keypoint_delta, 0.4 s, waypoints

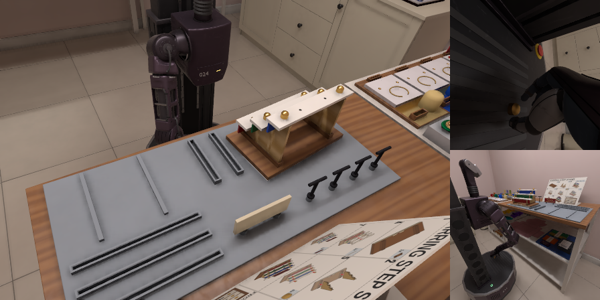R 43 1131 1066, 42 91 -3, 7 0 100, 17, tips 13 19 105, 13 61 106, 5 36 62, -8 34 56, -18 33 50. Base. Camera 1399, 5 72 69, 100 -8 0

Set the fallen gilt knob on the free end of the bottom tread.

R500505500500500504499500495t500503500i500497500m500500500r500500500l500500500 B500500500
